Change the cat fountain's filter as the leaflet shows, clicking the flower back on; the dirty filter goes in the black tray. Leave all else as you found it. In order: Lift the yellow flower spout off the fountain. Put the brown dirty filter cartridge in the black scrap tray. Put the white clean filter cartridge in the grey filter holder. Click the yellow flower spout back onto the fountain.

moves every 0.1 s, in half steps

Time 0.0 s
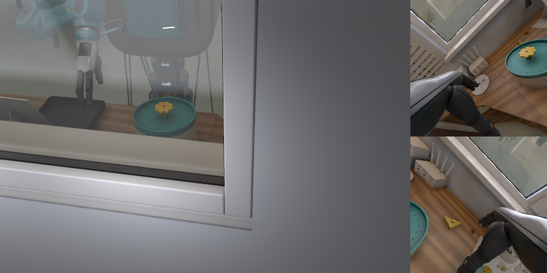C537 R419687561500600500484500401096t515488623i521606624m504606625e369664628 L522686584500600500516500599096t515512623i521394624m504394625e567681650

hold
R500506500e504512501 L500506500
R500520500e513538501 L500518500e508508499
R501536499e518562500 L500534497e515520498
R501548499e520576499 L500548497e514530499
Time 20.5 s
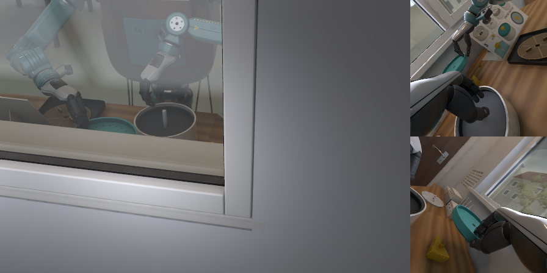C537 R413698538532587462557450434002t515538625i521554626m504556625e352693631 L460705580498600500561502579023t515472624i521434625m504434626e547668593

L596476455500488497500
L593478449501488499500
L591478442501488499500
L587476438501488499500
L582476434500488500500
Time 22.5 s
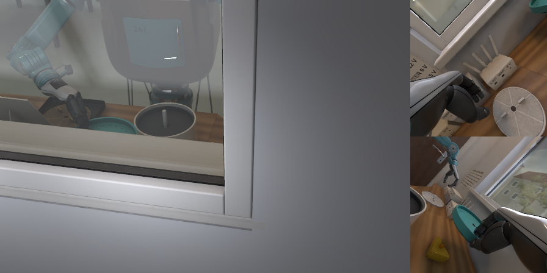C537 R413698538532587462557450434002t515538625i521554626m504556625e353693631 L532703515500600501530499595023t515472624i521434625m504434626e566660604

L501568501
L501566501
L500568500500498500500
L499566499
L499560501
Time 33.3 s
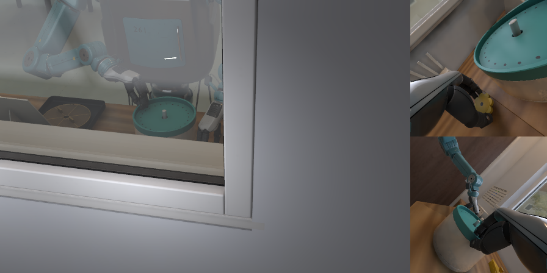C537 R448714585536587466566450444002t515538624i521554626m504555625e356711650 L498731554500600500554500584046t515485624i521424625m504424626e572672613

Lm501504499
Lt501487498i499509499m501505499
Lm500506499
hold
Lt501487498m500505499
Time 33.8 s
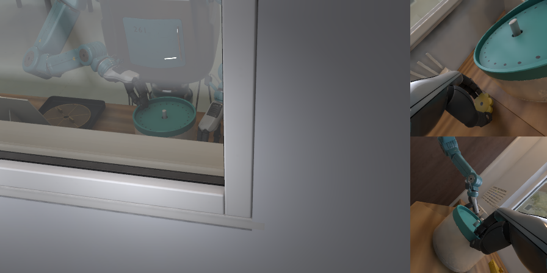C537 R448714585537587466566450444002t515538624i521554626m504555625e356711650 L498731554500600500554500584044t515483624i521424625m504425625e572672613

hold
R500500500500500500500t501508498i500494498 Lt501483497i500511498m501506498
R500502500t500503499i500498499m500499499 Lt502471493i500519496m501510497
Rt500499500i500501500m500501500 Lt503463488i500525493m500513496
R500502500t500499500m500502500 Lt503463488
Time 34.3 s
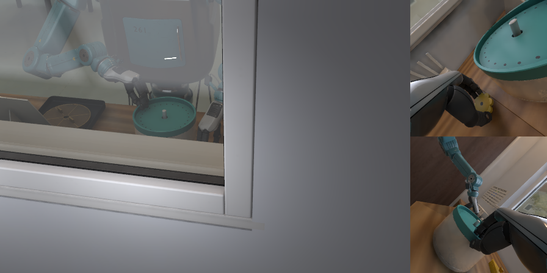C537 R448714585536587466566450444005t515537624i521556626m504557625e356711650 L498731554500600500554500584042t515482624i522425625m504425625e572672613

Rt500498500i500502500m500502500 L500496500t503462488i499525493m500514496
Rt500498500i500502500m500503500 L500474500e504482498
Rt500494500i500507500m500505500 L500448500
Rt500489500i500511500m500508500 L500430500
R500496500t500492500i500509499m500507500 L500424500
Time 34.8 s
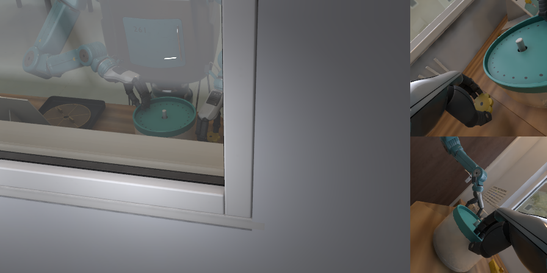C537 R448714585537587466566450444020t515529625i521564626m504563625e356711650 L498720554500600500554500584042t515482624i522425625m504425625e573667613

R500476500t500496500i500505499 L497422500
R497456495t500501500i500500499m500501500 L490422505
R483450477500502500500t500496500i500505500m500505500 L475424513
R468452458501504499500t500490500i500510500m500511500 L456430522
R455460442501506499500t500484500i500516500m500516500 L434450532e464484460
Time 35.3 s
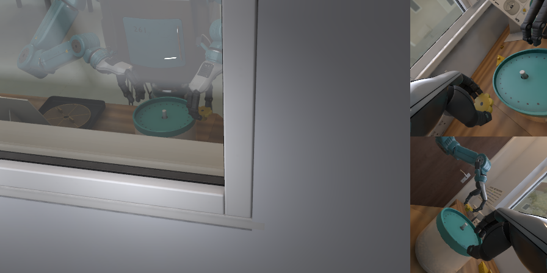C537 R443703579536587465565450442036t515522625i521573625m504573625e354706644 L491700557500600500554500584042t515482624i522425625m504425625e571662610

R449466431501506499500t500485500i500514500m500514500 L415470542e449490449
R446472425500506500500 L407486548e439498446
R443476423500508500500 L405496550
R444476424501508499500 L417500542
R445476427501506499500 L437500532500502500500
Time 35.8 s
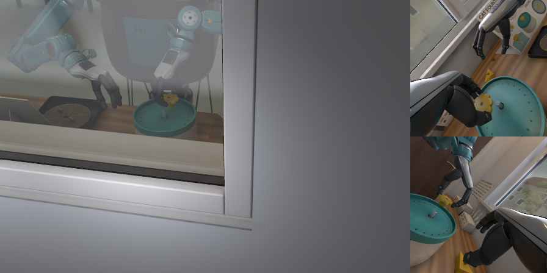C537 R428696558535587464561450438060t515509625i521584625m504584625e350696637 L468697569501600500554500584042t515482624i522425625m504425625e555661596

R454478438500506500500 L466500518
R466484454 Lt505462487
R482492476500502500500
hold
hold
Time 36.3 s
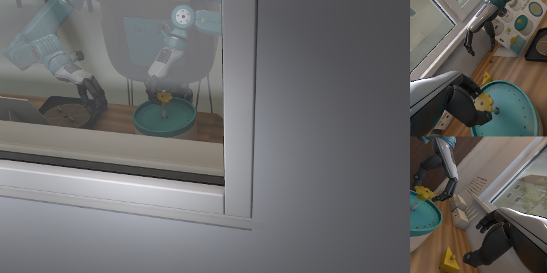C537 R422693550534587464559450436060t515509625i521584625m504584625e349692633 L465697570501600500555500584042t516482624i522425625m504425625e551662594

hold
hold
L500506500502500504500
L501512499503498505500
L501516499502498504500
L500518500
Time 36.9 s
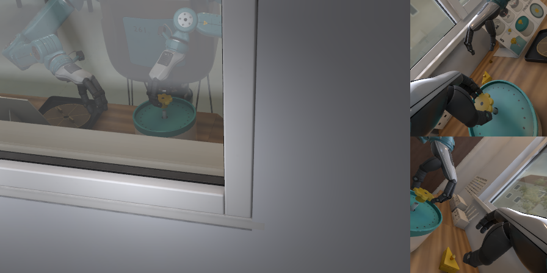C537 R422693550534587464559450437060t515509625i521584625m504584625e349692634 L465700570498600501554500584042t516482624i522425625m504425625e552663595

L499518501
L500518500
L500518500
L500516500
L500512500
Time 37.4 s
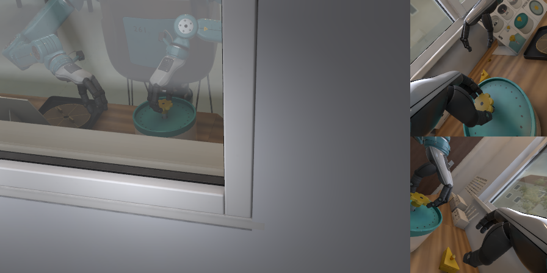C537 R422693550534587464559450437060t515509625i521584625m504584625e349692634 L465704570498600501554500584042t516482624i522425625m504426625e552666595

hold
hold
L500508500
L500516500
L500520500
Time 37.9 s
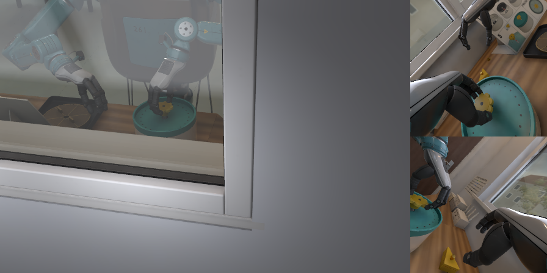C537 R422693550534587464559450437060t515509625i521584625m504584625e349692634 L465706570498600501554501584042t516482624i522425625m504426625e552667596

L500522500
L500522500
L500520500
hold
hold
R500500497 L500512500
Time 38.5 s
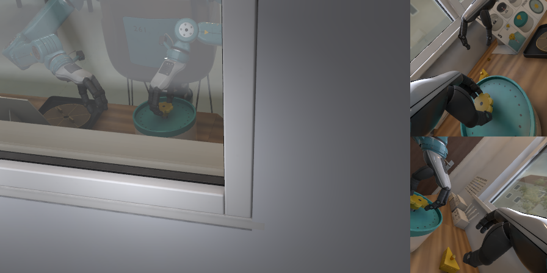C537 R422693550534587464559450437060t515509625i521584625m504584625e349692634 L465706570497600500554501584042t516482624i522426625m504426625e553668596

L500506500
L500500500
L500494500
L500494500t503462488
hold
hold
